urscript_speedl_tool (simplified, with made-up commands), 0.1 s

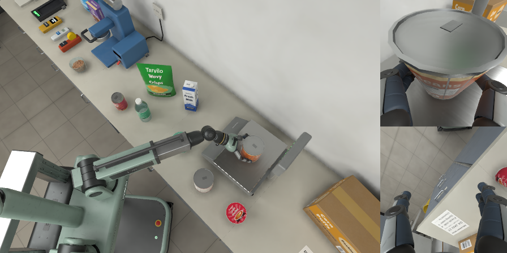R 105 1158 -133, 0 100 0, 10 0 100, 126, tips 0 -75 146, 12 74 147, -12 74 147. L 236 1188 419, 86 48 -19, -21 0 -98, 93, tips 0 57 146, 12 -52 147, -12 -53 147. Camera 1338, -5 90 42, 100 6 0

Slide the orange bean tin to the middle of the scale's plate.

right: speedl(in_tool([0.000, 0.000, 0.000, 0.00, 0.00, 0.00]), a=5)
right: rq_move(0)
right: set_thumb([0.000, 0.000, 0.000])
right: set_index([0.000, 0.000, 0.000])
right: set_middle([0.000, 0.000, 0.000])
left: speedl(in_tool([0.004, -0.005, -0.012, 0.00, 0.00, 0.00]), a=5)
left: rq_move(94)
left: set_thumb([0.000, 0.071, 0.000])
left: set_index([0.000, -0.060, 0.000])
left: set_middle([0.000, -0.060, 0.000])
